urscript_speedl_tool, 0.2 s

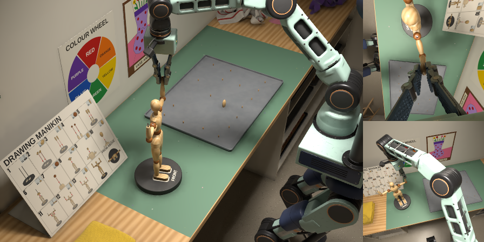R -59 973 1340, 1 100 10, -99 -1 15, 13. Base. Camera 1339, 0 65 76, 100 0 0

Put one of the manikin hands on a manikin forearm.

speedl(in_tool([-0.002, 0.000, 0.009, -0.04, 0.01, 0.01]), a=5)
rq_move(254)
set_base([0.000, 0.000, 0.00])
